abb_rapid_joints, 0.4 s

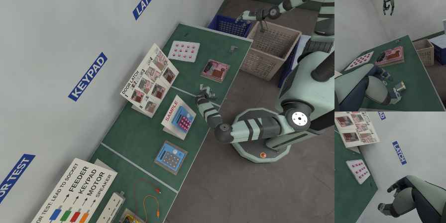R joints 170 22 -30 132 -27 25 -56, 495 -350 234, 49 -15 -86, 86 21 46, 20, tips 12 16 104, 13 62 106, 5 36 62, -9 34 55. L joints 99 43 59 93 21 -30 -78, 482 94 40, -32 -28 -91, -51 86 -8, 20, tips 13 -17 104, 13 -62 105, 5 -36 63, -8 -34 56. Torso joints 659. Base. Camera 321 608 1093, 33 -24 -91, -86 -48 -19
T_ROB_R: MoveAbsJ [169.6,22.3,-30.2,131.7,-27.5,25.0,-56.1], vmax, fine, tool0;
T_ROB_R: g_MoveTo 20.3;
T_ROB_R: Set_thumb [12.3,16.2,104.4];
T_ROB_R: Set_index [12.8,61.9,105.7];
T_ROB_R: Set_middle [5.5,36.4,62.0];
T_ROB_R: Set_ring [-8.6,34.0,55.3];
T_ROB_L: MoveAbsJ [98.6,42.7,59.2,92.9,21.4,-29.8,-78.5], vmax, fine, tool0;
T_ROB_L: g_MoveTo 19.8;
T_ROB_L: Set_thumb [12.6,-16.5,104.3];
T_ROB_L: Set_index [13.0,-61.6,105.1];
T_ROB_L: Set_middle [4.9,-36.3,62.6];
T_ROB_L: Set_ring [-8.2,-33.8,55.6];
Set_torso [659.1];
Set_base [0.0,0.0,0.0];

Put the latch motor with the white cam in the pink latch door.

T_ROB_R: g_MoveTo 20.2;
T_ROB_R: Set_thumb [12.3,16.3,104.4];
T_ROB_R: Set_index [12.8,61.7,105.7];
T_ROB_R: Set_middle [5.5,36.5,62.1];
T_ROB_R: Set_ring [-8.6,34.1,54.8];
T_ROB_L: MoveAbsJ [97.3,41.4,58.9,91.7,20.5,-29.7,-78.9], vmax, fine, tool0;
T_ROB_L: g_MoveTo 19.9;
T_ROB_L: Set_thumb [12.8,-16.4,104.4];
T_ROB_L: Set_index [12.9,-61.1,105.1];
T_ROB_L: Set_middle [4.8,-36.3,62.8];
T_ROB_L: Set_ring [-8.2,-33.8,55.7];
Set_base [0.0,0.1,0.0];
